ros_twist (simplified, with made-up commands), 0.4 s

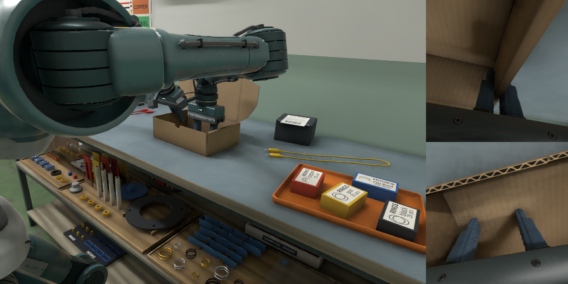R 495 -43 15, 0 0 -100, 1 100 0, 51. L 550 125 49, 51 0 -86, 0 100 0, 8. Base. Camera -111 -560 307, 73 59 -34, 64 -77 4

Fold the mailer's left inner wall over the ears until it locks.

right_twist: {linear: {x: 0.000, y: 0.000, z: 0.000}, angular: {x: 0.00, y: 0.00, z: 0.00}}
right_gripper: {position: 0.051}
left_twist: {linear: {x: 0.001, y: 0.008, z: -0.047}, angular: {x: -0.01, y: 0.01, z: 0.00}}
left_gripper: {position: 0.008}
cmd_vel: {linear: {x: 0.000, y: 0.000}, angular: {z: 0.000}}
